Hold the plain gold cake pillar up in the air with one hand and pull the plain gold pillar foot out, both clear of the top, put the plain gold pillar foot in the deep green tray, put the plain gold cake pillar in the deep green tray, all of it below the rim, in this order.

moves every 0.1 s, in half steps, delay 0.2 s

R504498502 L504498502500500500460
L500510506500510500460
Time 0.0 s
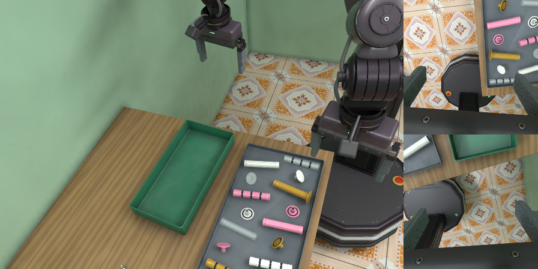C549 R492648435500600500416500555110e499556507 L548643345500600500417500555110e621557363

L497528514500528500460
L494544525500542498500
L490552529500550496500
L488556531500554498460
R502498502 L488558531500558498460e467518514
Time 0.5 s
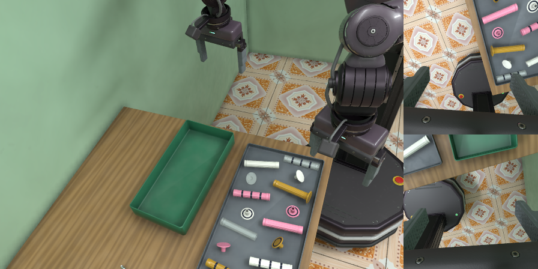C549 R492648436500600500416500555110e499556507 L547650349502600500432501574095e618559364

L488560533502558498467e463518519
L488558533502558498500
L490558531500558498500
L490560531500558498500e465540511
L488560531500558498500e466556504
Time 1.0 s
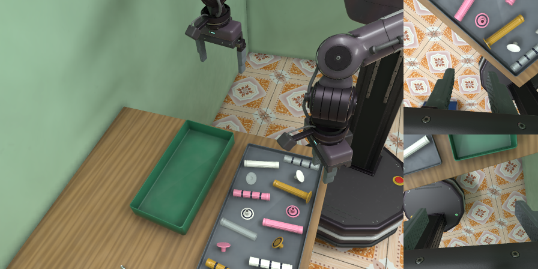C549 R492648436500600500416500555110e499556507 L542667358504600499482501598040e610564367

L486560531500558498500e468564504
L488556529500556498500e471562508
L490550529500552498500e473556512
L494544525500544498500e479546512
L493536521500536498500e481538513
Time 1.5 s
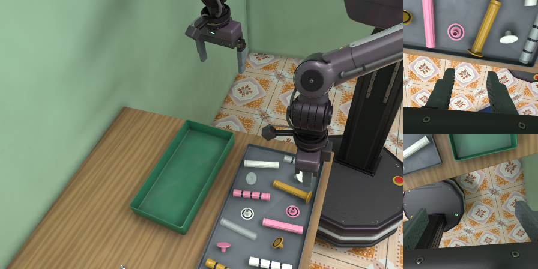C549 R492648436500600500416500555110e499556507 L538684366506600497536501593040e602578369

L497522512500522500500e487526511
L500508506500508500500e494512504
Le496508502
hold
hold
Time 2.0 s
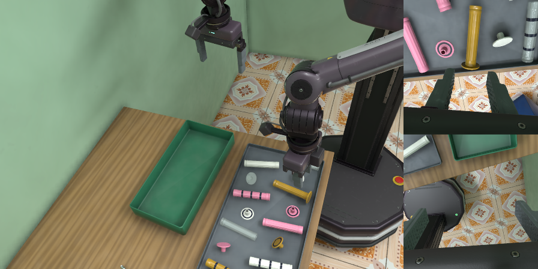C549 R492648436500600500416500555110e499557507 L536691369506600495556500583040e598586371

hold
hold
L504498502
L506496502
L506496502
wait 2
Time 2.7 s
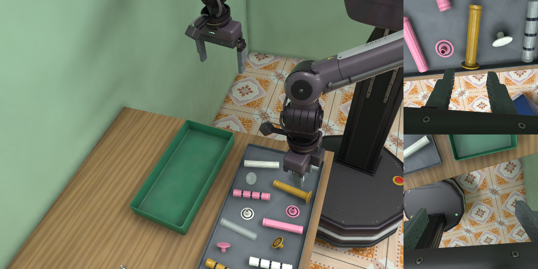C549 R492648436500600500416500555110e499556507 L536690369507600495556500583040e599586370

L502502502500500500492
L498518504
L495536508e485544509
L493548509e485558515
L493554509e485560521
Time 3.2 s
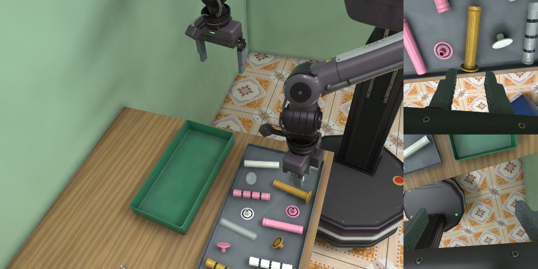C549 R492648436500600500416500555110e499556507 L536693370507600496556500583032e598587371

L496552506e489554521
L500546504e493548519
L502538502e497542516
L504532500e495530516
L506524500
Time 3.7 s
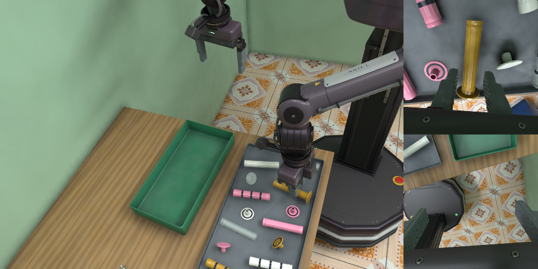C549 R492648436500600500416500555110e499556507 L534707372507600496556500583032e595602375

L504516502
L504510500
L504502500
hold
L504496502500500502468
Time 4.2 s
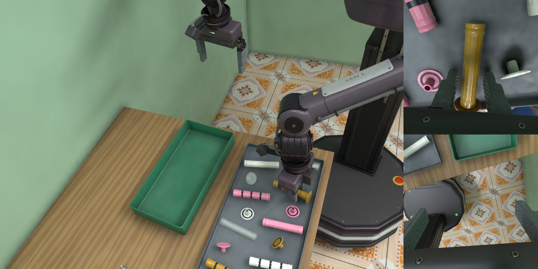C549 R492648436500600500416500555110e499556507 L534713371507600496556500583032e595607377

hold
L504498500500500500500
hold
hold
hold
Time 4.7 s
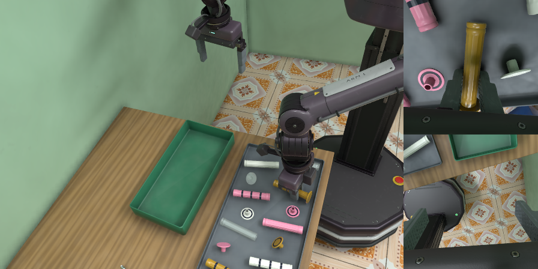C549 R492648436500600500416500555110e499556507 L534713371506600496556500583019e595607376

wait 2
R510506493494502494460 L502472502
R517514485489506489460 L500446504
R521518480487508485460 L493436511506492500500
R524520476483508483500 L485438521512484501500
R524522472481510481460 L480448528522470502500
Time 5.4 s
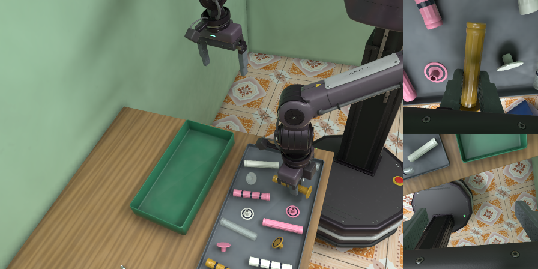C549 R494650433506600495418508557108e498559508 L533705372506600496556500583019e596603375

R526524470478510479468 L476460532532458504500
R528524470478510479500 L472466532536454503500
R528524470478510479500 L470468534536454505500
R526524472480510477500 L469468538536454505500e504508496
R528522472480510477500 L467466536536454505500e506508494
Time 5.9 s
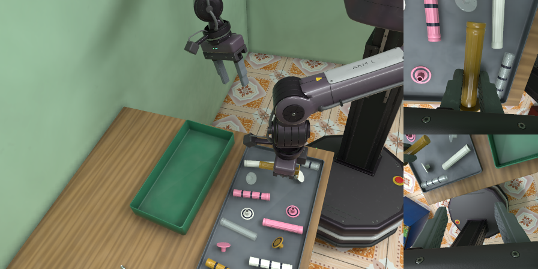C549 R500657425524594475428534560054e495574514 L526693380500597523525477594019e596601374

R528522472478510479500 L463466537536454505500e509518491
R524522472478512479500 L465468537536452503500
R524522474480512479500 L463466537536452503500
R526520476480510479500 L462466535536454505500
R524518476481508481500 L466470531532458506500
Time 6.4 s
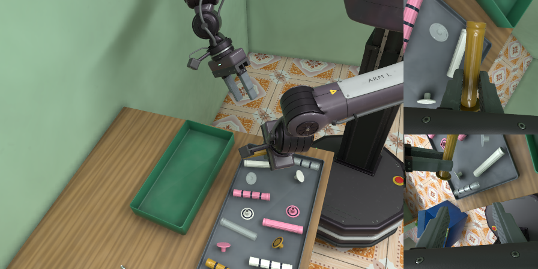C549 R507664416539580455444560558054e495597520 L514684390479584550484446583019e600606370

R521516480483508485500 L472472526528462504500
R517512485487506487500 L475476522524470504500
R513508489491506491500 L481480517518476505500
R508504493496504494500 L491488509510486503500
R506500500498500498500
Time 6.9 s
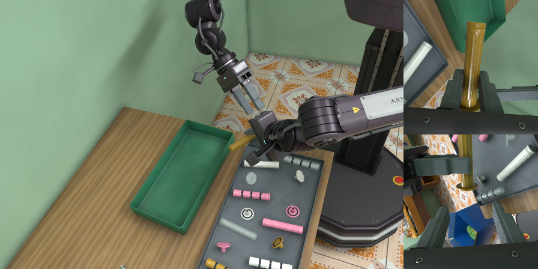C549 R512669410547566441459576551054e500613523 L505677397456567560462426555019e609617366

hold
hold
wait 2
R504496504
R506496504
R506496504
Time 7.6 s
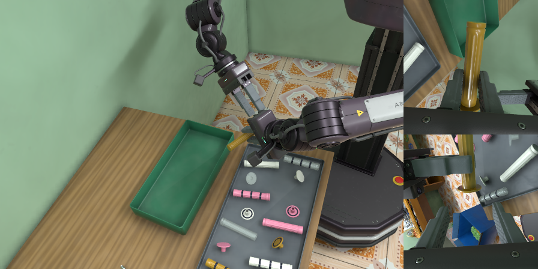C549 R512670410547564439461577550054e501615524 L504676397453565560460424551019e611620366

hold
hold
R501508484500502500500
R496518466
R497520464500502500500
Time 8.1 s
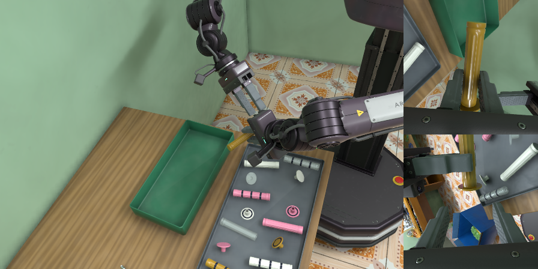C549 R513669410547564439461577550054e501615524 L504676397453565560460424551019e611620366

R506520470
R513518479
R513512487
R510506493
hold
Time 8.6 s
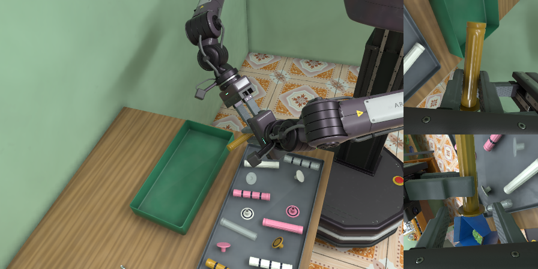C549 R513675401547564439462577551054e499621516 L504676397453565560460424551019e611620366

hold
R502498502500500500460
R502498502500500500460
R502498502500500500460
R502498502500500500460
R504496502500500500465
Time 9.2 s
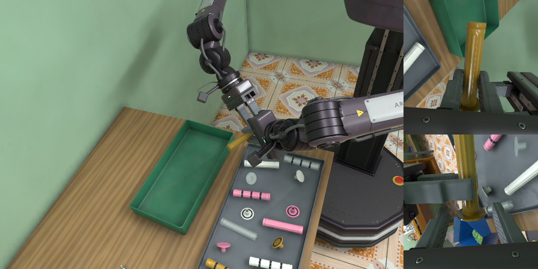C549 R513676400547564439462577551049e499623515 L504676397453565560460424551019e611620366

hold
L504498502500500500500
hold
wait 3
R508498505
R515498509
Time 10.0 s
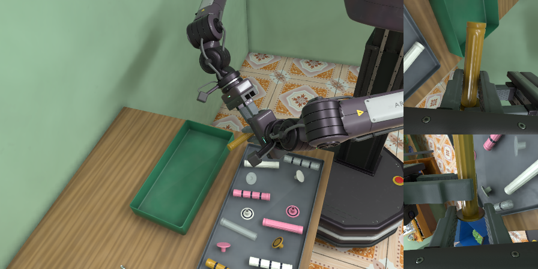C549 R514676400547564439462577551033e499623515 L504676397453565560460424551019e611620366

R519498513
R523498514
R527498518500498500500
R536498522
R544498527
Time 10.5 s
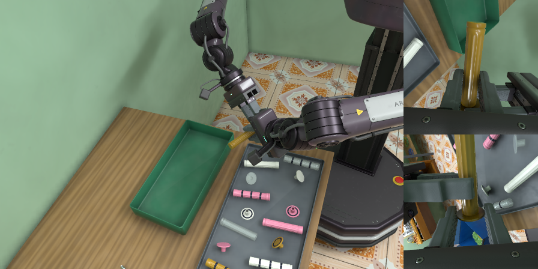C549 R515676402545564438462577552033e500621517 L505676399455565562460424551019e611620366

R550498530e501478516
R527498516e501486510
Re500498502
hold
hold
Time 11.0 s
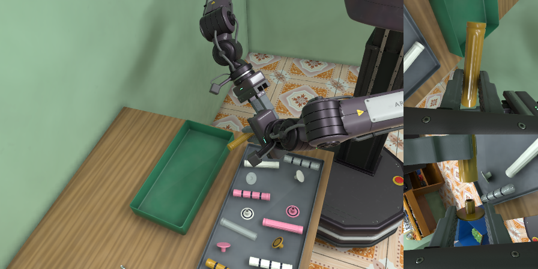C549 R522676406546564439461577551033e500616522 L504676397453565560460424551019e611620366

L504498500
R504498504
R509496515
R520490533e514486527
R517490543506500500500e518494527
R491502537520500503500e490478497
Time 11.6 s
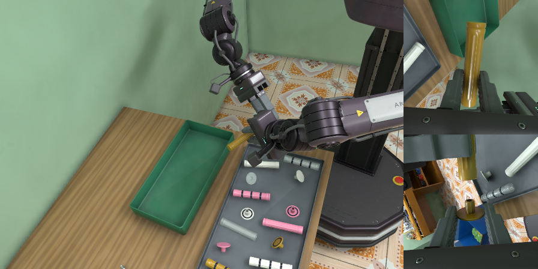C549 R522676407547564439462577551033e500615523 L504676397453565560460424551019e611620366

R466512527530500506500e462456467
R457512515528500504500e463464463
R461510509520500505500e477496466
R468508506518500505500e490530469
R472508504518500503500e493548462
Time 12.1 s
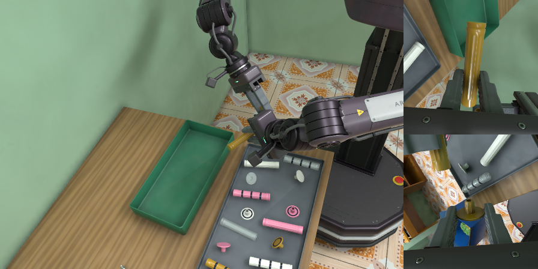C549 R517677415545575451460565564033e497608521 L504676397453565560460424551019e611620366

R472510502516500503500
R472510500516500503500
R468512500520500505500
R462512501522498504500e486526439
R462512499522498504500e478496439
